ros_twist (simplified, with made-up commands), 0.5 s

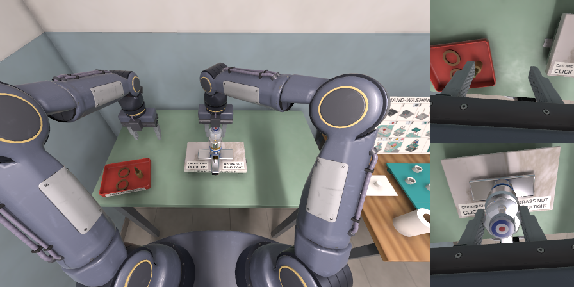R 482 -1 195, 0 0 -100, -2 -100 0, 47. L 480 254 182, 0 0 -100, -1 -100 0, 76. Base. Head 0 52. Camera 48 1 690, 61 0 -79, 0 -100 0

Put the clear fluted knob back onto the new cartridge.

right_twist: {linear: {x: 0.000, y: -0.001, z: -0.015}, angular: {x: 0.00, y: 0.00, z: 0.00}}
right_gripper: {position: 0.038}
left_twist: {linear: {x: 0.000, y: 0.000, z: 0.000}, angular: {x: 0.00, y: 0.00, z: 0.00}}
left_gripper: {position: 0.076}
cmd_vel: {linear: {x: 0.000, y: 0.000}, angular: {z: 0.000}}
head: {pan: 0.00, tilt: 0.00}
